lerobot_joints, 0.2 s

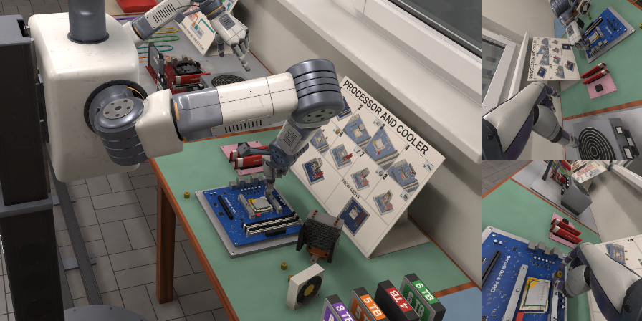R joints 109 18 -146 105 58 -1 43, 484 -30 51, 1 1 -100, 31 95 1, 12, tips 15 28 124, 15 66 125, 6 43 74, -10 40 66, -21 39 59. L joints 31 51 -4 112 78 -90 -47, 519 320 242, 32 12 -94, -34 94 0, 65, tips 15 7 124, 15 -101 125, 6 -44 74, -10 -40 66, -21 -39 60. Torso joints 663. Camera -167 -1168 1008, 37 74 -56, 92 -39 8
{"right_j1.pos": 108.8, "right_j2.pos": 18.5, "right_j3.pos": -146.2, "right_j4.pos": 105.0, "right_j5.pos": 57.5, "right_j6.pos": -0.8, "right_j7.pos": 42.5, "right_grip.pos": 12, "right_thumb_x.pos": 15.4, "right_thumb_y.pos": 27.8, "right_thumb_z.pos": 124.1, "right_index_x.pos": 15.2, "right_index_y.pos": 66.3, "right_index_z.pos": 125.3, "right_middle_x.pos": 6.2, "right_middle_y.pos": 43.0, "right_middle_z.pos": 73.9, "right_ring_x.pos": -9.6, "right_ring_y.pos": 39.7, "right_ring_z.pos": 65.8, "right_little_x.pos": -20.9, "right_little_y.pos": 39.0, "right_little_z.pos": 59.3, "left_j1.pos": 31.4, "left_j2.pos": 51.1, "left_j3.pos": -3.6, "left_j4.pos": 111.7, "left_j5.pos": 78.5, "left_j6.pos": -90.5, "left_j7.pos": -46.7, "left_grip.pos": 67, "left_thumb_x.pos": 15.2, "left_thumb_y.pos": 7.3, "left_thumb_z.pos": 124.1, "left_index_x.pos": 15.2, "left_index_y.pos": -100.6, "left_index_z.pos": 125.3, "left_middle_x.pos": 6.4, "left_middle_y.pos": -43.9, "left_middle_z.pos": 74.4, "left_ring_x.pos": -10.0, "left_ring_y.pos": -40.0, "left_ring_z.pos": 65.9, "left_little_x.pos": -21.1, "left_little_y.pos": -38.6, "left_little_z.pos": 59.8, "t1.pos": 663.2}

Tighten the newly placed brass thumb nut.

{"right_j1.pos": 108.8, "right_j2.pos": 18.5, "right_j3.pos": -146.1, "right_j4.pos": 105.0, "right_j5.pos": 57.5, "right_j6.pos": -0.9, "right_j7.pos": 42.6, "right_grip.pos": 6, "right_thumb_x.pos": 14.4, "right_thumb_y.pos": 31.7, "right_thumb_z.pos": 124.2, "right_index_x.pos": 15.2, "right_index_y.pos": 62.4, "right_index_z.pos": 125.3, "right_middle_x.pos": 6.1, "right_middle_y.pos": 43.2, "right_middle_z.pos": 74.0, "right_ring_x.pos": -9.7, "right_ring_y.pos": 39.7, "right_ring_z.pos": 65.8, "right_little_x.pos": -21.5, "right_little_y.pos": 39.0, "right_little_z.pos": 58.8, "left_j1.pos": 31.4, "left_j2.pos": 51.1, "left_j3.pos": -3.6, "left_j4.pos": 111.7, "left_j5.pos": 78.5, "left_j6.pos": -90.5, "left_j7.pos": -46.7, "left_grip.pos": 67, "left_thumb_x.pos": 15.2, "left_thumb_y.pos": 7.4, "left_thumb_z.pos": 124.1, "left_index_x.pos": 15.2, "left_index_y.pos": -100.6, "left_index_z.pos": 125.3, "left_middle_x.pos": 6.4, "left_middle_y.pos": -44.1, "left_middle_z.pos": 73.8, "left_ring_x.pos": -10.1, "left_ring_y.pos": -39.9, "left_ring_z.pos": 65.7, "left_little_x.pos": -20.8, "left_little_y.pos": -38.6, "left_little_z.pos": 59.9, "t1.pos": 663.2}
